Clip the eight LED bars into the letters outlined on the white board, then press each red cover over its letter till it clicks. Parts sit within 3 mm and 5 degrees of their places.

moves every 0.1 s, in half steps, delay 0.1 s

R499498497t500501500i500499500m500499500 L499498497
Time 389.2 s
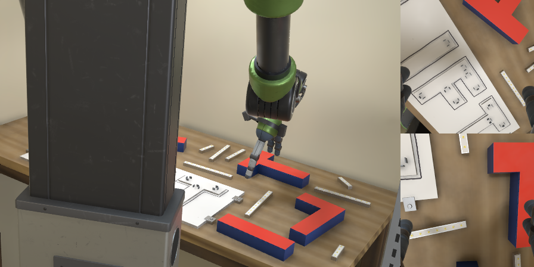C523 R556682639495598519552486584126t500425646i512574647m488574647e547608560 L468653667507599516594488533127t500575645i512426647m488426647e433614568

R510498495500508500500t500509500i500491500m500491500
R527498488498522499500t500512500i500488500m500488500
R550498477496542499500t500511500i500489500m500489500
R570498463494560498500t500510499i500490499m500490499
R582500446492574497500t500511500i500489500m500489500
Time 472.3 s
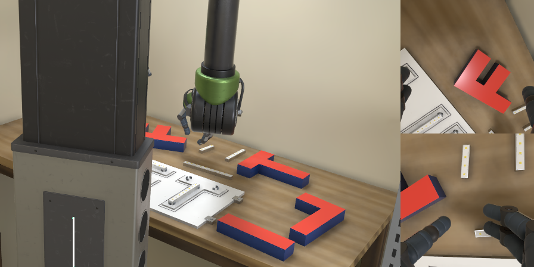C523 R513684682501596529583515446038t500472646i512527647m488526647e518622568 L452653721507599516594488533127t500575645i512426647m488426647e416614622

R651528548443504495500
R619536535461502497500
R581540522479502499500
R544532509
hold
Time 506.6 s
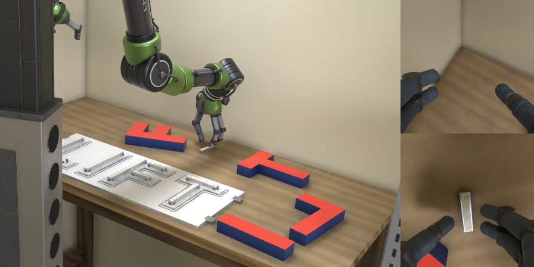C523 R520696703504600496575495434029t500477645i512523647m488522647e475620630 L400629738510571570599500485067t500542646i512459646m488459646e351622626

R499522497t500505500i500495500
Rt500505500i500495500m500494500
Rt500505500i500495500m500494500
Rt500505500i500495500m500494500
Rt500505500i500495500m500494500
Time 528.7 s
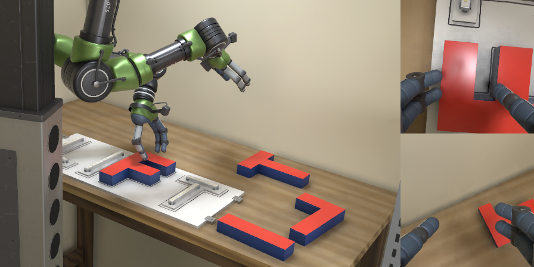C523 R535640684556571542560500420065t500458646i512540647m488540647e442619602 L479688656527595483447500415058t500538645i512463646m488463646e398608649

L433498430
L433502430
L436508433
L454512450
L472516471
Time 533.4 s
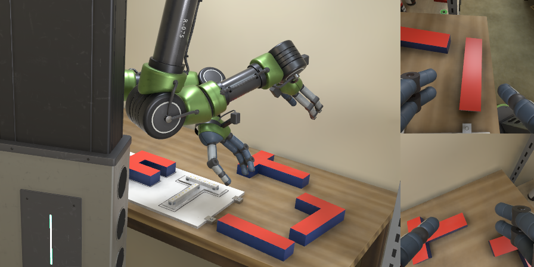C523 R581640635556571542560500420065t500458646i512540647m488540647e486619556 L538667584555573460441500419072t500545646i512456647m488456647e434613596

B479474501
B486482501
B493490500
hold
hold
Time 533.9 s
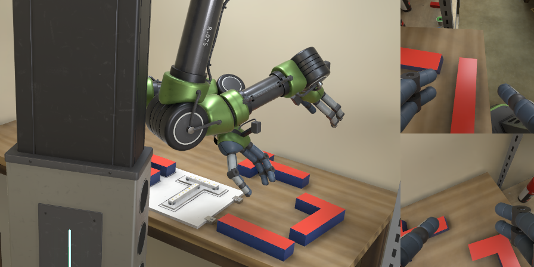C523 R590640625556571542560500420065t500458646i512540647m488540647e498619543 L547667574555573460441500419072t500545646i512456647m488456647e445614584

hold
hold
hold
hold
hold
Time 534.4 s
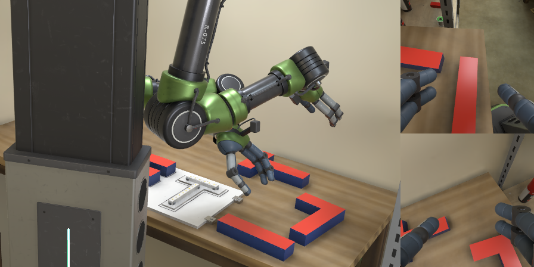C523 R590640626556571542560500420065t500458646i512540647m488540647e498619544 L547667575555573460441500419072t500545646i512456647m488456647e445613585

hold
hold
hold
R499508497e502510501 L499510497e502510501
R499526497e502528501 L499526497e502526501
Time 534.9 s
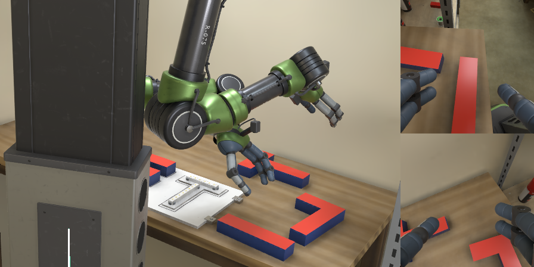C523 R590640626556571542560500420065t500458646i512540647m488540647e498619544 L547667575555573460441500419072t500545646i512456647m488456647e445613584

R499544497e500544500 L499544497e502542501
R499556497e498552499 L499556497e500552500
R496556499e498556499 L498558499e500556500
R496548499e500556500 L496550499e500556500
R496530499e502540501 L496532499e500540500
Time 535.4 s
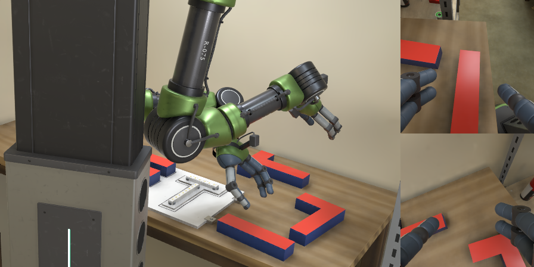C523 R590649626556571542560500420065t500458646i512540647m488540647e498627544 L547677575555573460441500419072t500545646i512456647m488456647e446621585

hold
hold
hold
hold
L498518495
L496534492
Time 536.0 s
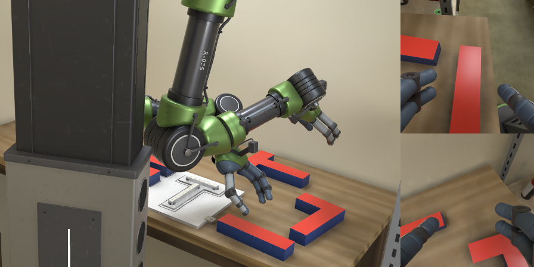C523 R590652626556571542560500420065t500458646i512540647m488540647e498632544 L547679575555573460441500419072t500545646i512456647m488456647e445626584

L497546490
L496546492
L498534495
L497520497
hold
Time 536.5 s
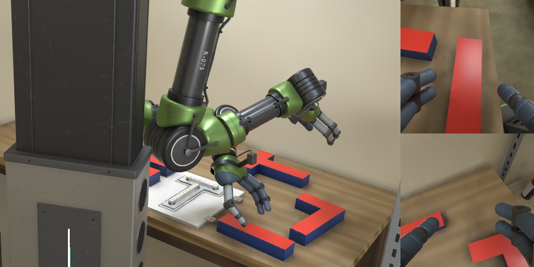C523 R590652626556571542560500420065t500458646i512540647m488540647e498632544 L547687574555573460441500419072t500545646i512456647m488456647e447625585

hold
hold
L499516497501502498500t500496500i500504500m500504500
L499534497t500495500m500505500
L498548499i500505500m500505500
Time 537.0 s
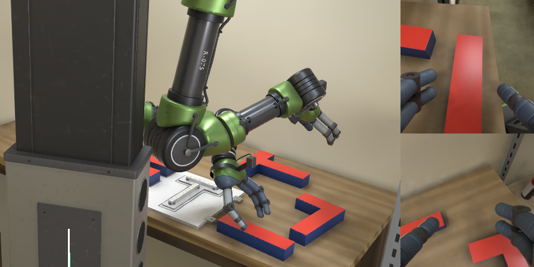C523 R590652626556571542560500420065t500458646i512540647m488540647e498632544 L547689574555573459441500420069t500543646i512458647m488457647e447625585

L498550499t500495500i500505500m500505500
L498540499t500495500i500505500m500505500
L496528499t500495500i500505500m500505500
L498516499t500495500i500505500m500505500
Lt500495500i500505500m500505500
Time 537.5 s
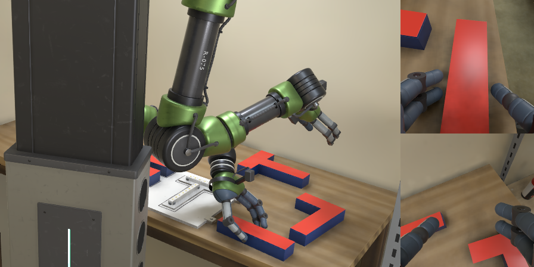C523 R590652626556571542560500420065t500458646i512540647m488540647e498632544 L547698574555573459440500420055t500536646i512464647m488464647e451623586

Lt500495500i500505500m500505500
Lt500495500i500506500m500505500
Lt500495500i500506500m500505500
Lt500494500i500506500m500505500
Lt500495499i500504499m500503499
Lt500486496i500510497m500510498
Lt500478492i500517495m500516495
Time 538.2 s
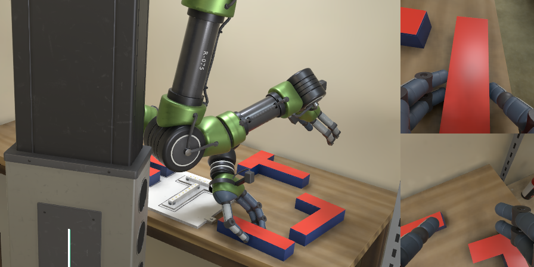C523 R590652626556571542560500420065t500458646i512540647m488540647e498632544 L547698574555573459440500420043t500530646i512471647m488471647e451623586

Lt500476491i500520494m500519495
L496494499t500476491i500521494m500520494
L494470500500498500500t500477492
L487442506500496500500
L466418524500486500500
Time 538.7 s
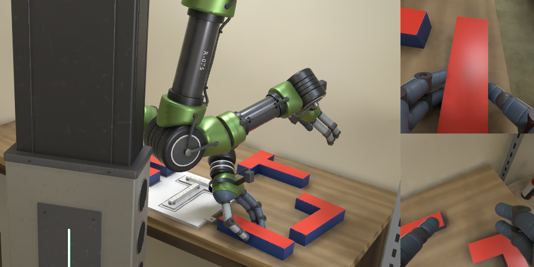C523 R590652626556571542560500420065t500458646i512540647m488540647e498632544 L547697574555573459440500420040t500528645i512471647m488471647e450623586

L438410544500474500500
L410420564500462500500
L393438577501452498500
L381462586501448498500
L377478591501446498500
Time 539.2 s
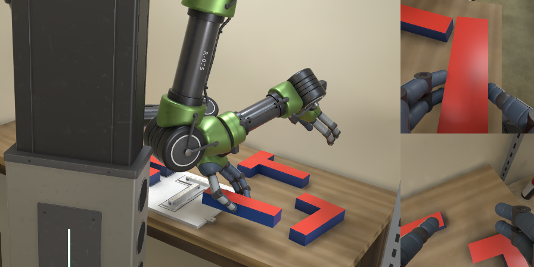C523 R590652626556571542560500420065t500458646i512540647m488540647e498632544 L535682583561573470456500410040t500528645i512471647m488471647e430632581

L377490593498444499500
L377494591498444499500
L377498591500444500500
L379498593500444500500
L379500593500442500500
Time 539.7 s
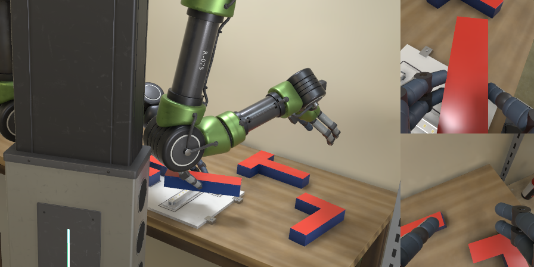C523 R590652626556571542560500420065t500458646i512540647m488540647e498632544 L511680603568573495492500400040t500528645i512471647m488471647e406635571

L379500593501442498500
L379502593503444499500
L379502593502444501500
L381502594502444501500
L380502596502442501500
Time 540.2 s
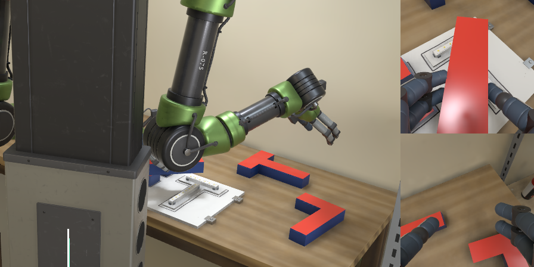C523 R590652626556571542560500420065t500458646i512540647m488540647e498632544 L487679623566572521530500405040t500528645i512471647m488471647e397633556

L380502596502442501500
L380504596502442501500
L380510596500444500500
L382518595500444500500
L388534590501446503500
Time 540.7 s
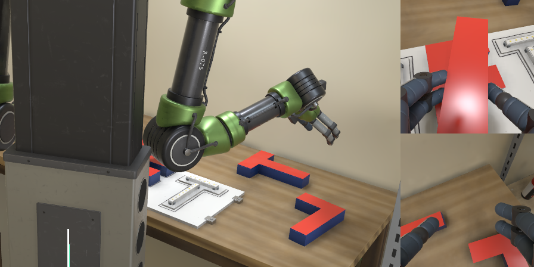C523 R590652626556571542560500420065t500458646i512540647m488540647e498632544 L463680642553572544564499423040t500528645i512471647m488471647e402631548

L400552582501452503500
L427566559501464503500
L456570535
L480552514
L492528506
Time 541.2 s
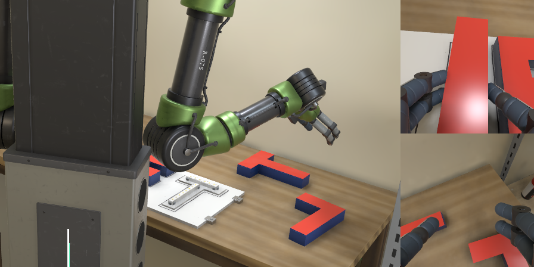C523 R590652626556571542560500420065t500458646i512540647m488540647e498632544 L445690657538572557583500445040t500528645i512471647m488471647e407632550

hold
L498502499
hold
hold
L499502497502496501500t500475491i500524492m500523493
L501504496501494503500
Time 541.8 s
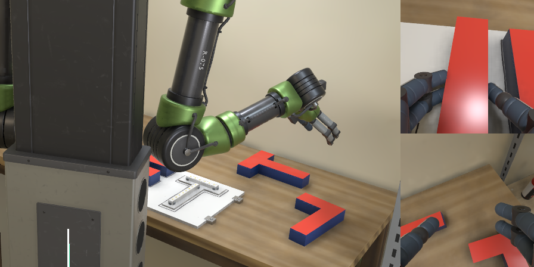C523 R590652626556571542560500420065t500458646i512540647m488540647e498632544 L444693658537573558584500446040t500528645i512471647m488471647e407632551

L501508496
L501510496
L499514497
L499516497
L501518498
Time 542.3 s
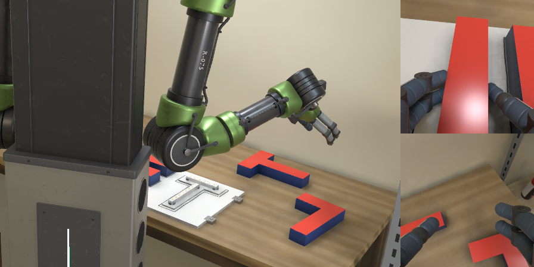C523 R590652626556571542560500420065t500458646i512540647m488540647e498632544 L444696658534573559586502448040t500528645i512471647m488471647e407632550

L501522498
L499524497
L499528497
L501528498t500473490i500523493
L501526498
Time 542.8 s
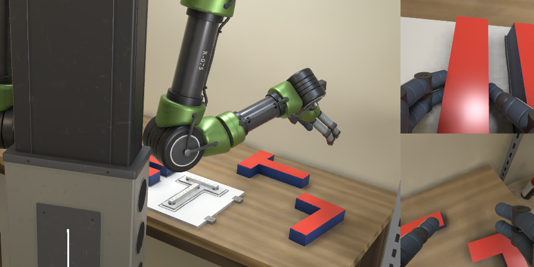C523 R590652626556571542560500420065t500458646i512540647m488540647e498632544 L444697658535572561586502448040t500528645i512471646m488471646e407632551

L501514498
L499504497
L499502497
hold
L501502498
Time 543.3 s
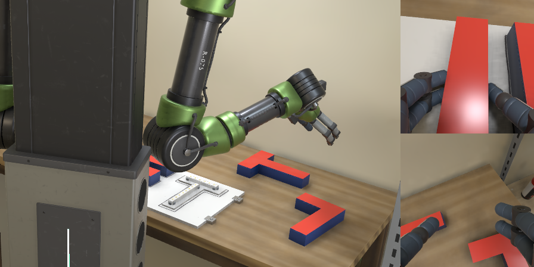C523 R590652626556571542560500420065t500458646i512540647m488540647e498632544 L444697658535572560586502449040t500527644i512471646m488471646e407632551

hold
L501504498500500500500
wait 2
L501500498t500480494i500518496m500517496
L500498500t500493498i500506499m500506499
Lt500501500i500499500m500499500
L500492500t500502500i500498500m500498500
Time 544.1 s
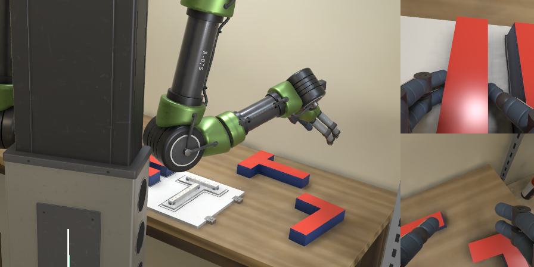C523 R590652626556571542560500420065t500458646i512540647m488540647e498632544 L444697658534572560586502449041t500528645i512470647m488470647e407632550

L503470499t500503500i500497500m500497500
R501500498 L511444500t500504500i500496500m500496500
L544426502t500514501i500489500m500489500
L580418507t500514501i500489500m500488500
L618432509500502500500m500491500
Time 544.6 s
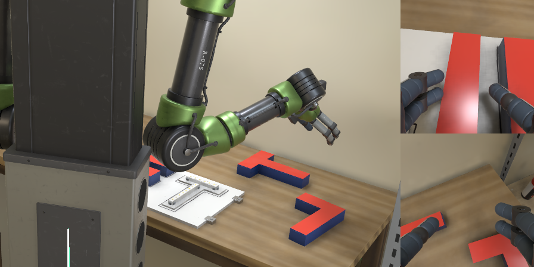C523 R590652626556571542560500420065t500458646i512540647m488540647e498632544 L448688658534573560586502449058t500537645i512463647m488462647e406632549

L642448513m500496500
L658470515499504497500
L664482515
L667490514499504497500
L667496514
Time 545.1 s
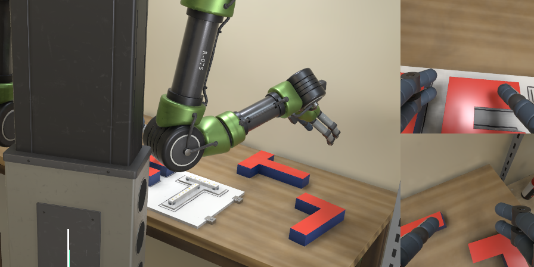C523 R590652626556571542560500420065t500458646i512540647m488540647e498632544 L477680661535573559585502448072t500545646i512457647m488456647e402634560

L669498514501504498500
L669498514501504498500
L667498514501504498500
L667498514499504497500
L667500514
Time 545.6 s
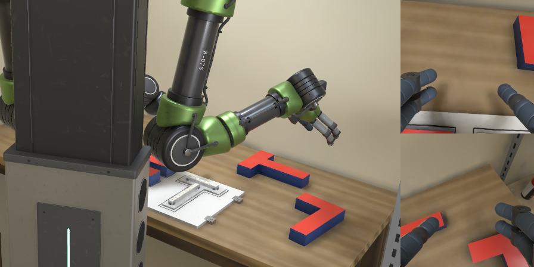C523 R590652626556571542560500420065t500458646i512540647m488540647e498632544 L510680664536573558584501446072t500545646i512457647m488456647e413634578

L664504515499504497500
L662512514
L652522513500504500500
L621534510500504500500
L580542507
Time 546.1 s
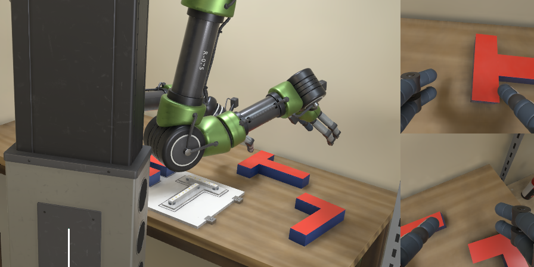C523 R590652626556571542560500420065t500458646i512540647m488540647e498632544 L543682667538573557583500444072t500545646i512457647m488456647e436628593

L541534504
hold
L503506499
hold
hold
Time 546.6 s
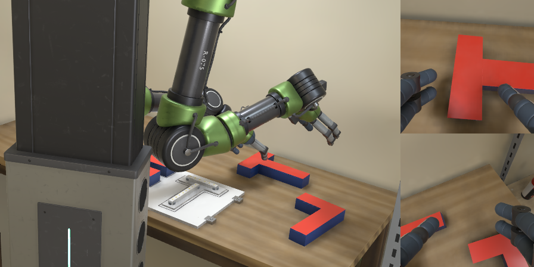C523 R590652626556571542560500420065t500458646i512540647m488540647e498632544 L551688668539573556582500443072t500545646i512457647m488456647e447622599

hold
L498516499t500496500i500504500m500504500
L497534497t500495500i500505500m500505500
L497548497498500499500
L497550497t500495500i500505500m500505500
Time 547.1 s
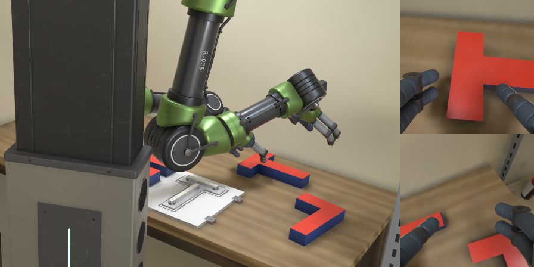C523 R590652626556571542560500420065t500458646i512540647m488540647e498632544 L551691668539573556582500443065t500542646i512460647m488460647e448621600

L497542497t500495500i500505500m500505500
L498528499t500495500i500505500m500505500
L497516497t500495500i500505500m500505500
Lt500495500i500505500m500505500
Lt500495500i500505500m500505500
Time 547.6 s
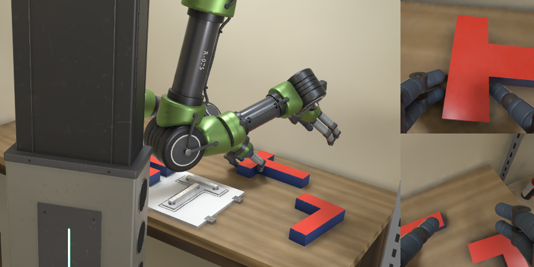C523 R590652626556571542560500420065t500458646i512540647m488540647e498632544 L551698668539573556582499443052t500535646i512466647m488466647e451618602

Lt500495500i500506500m500505500
Lt500495500i500506500m500505500
Lt500498500i500506500m500505500
Lt500495499i500504499m500504499
Lt500486496i500510497m500510497
Lt500477492i500516495m500516495
Lt500475491i500518494m500518495
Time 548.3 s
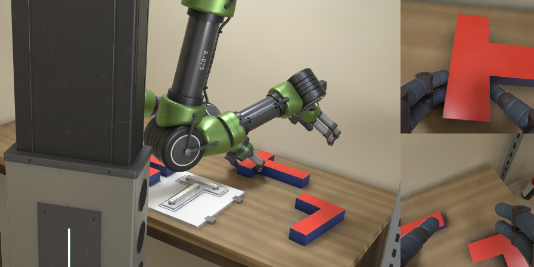C523 R590652626556571542560500420065t500458646i512540647m488540647e498632544 L551698668539573556582499443042t500530646i512472647m488471647e451618602

Li500519494
Lm500519495
hold
L499496497
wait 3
L498468495500502500500
L496440488500508500500
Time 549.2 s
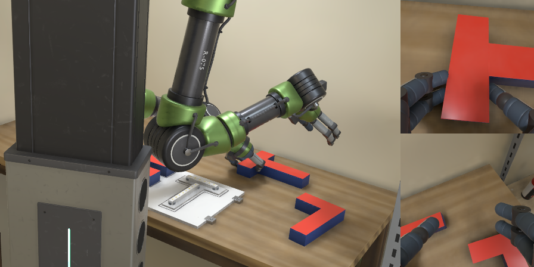C523 R590652626556571542560500420065t500458646i512540647m488540647e498632544 L551698667539573556582500443040t500529645i512472647m488472646e451618602

L490416467501522498500
L482410441501538498500
L479426421501552498500
L478446410501560498500
L480468406501562498500
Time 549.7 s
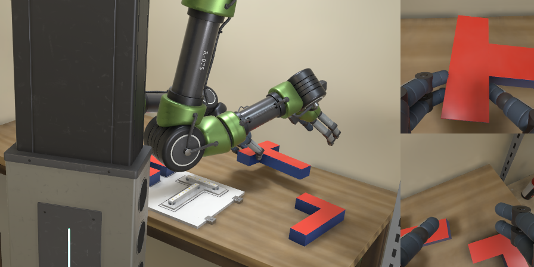C523 R590652626556571542560500420065t500458646i512540647m488540647e498632544 L550685660548573548572499430040t500529645i512472647m488472646e442625596

L480482406501564498500
L482490405501564498500
L482492405501566498500
L480494404499566497500
L482494405499566497500
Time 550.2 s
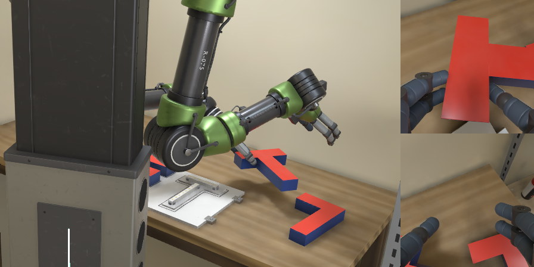C523 R590652626556571542560500420065t500458646i512540647m488540647e498632544 L546681641564573525536500407040t500529645i512472647m488472646e436628593

L482494405499566497500
L485494404499566497500
L485494404499566497500
L484494406498566499500
L482496405498564499500
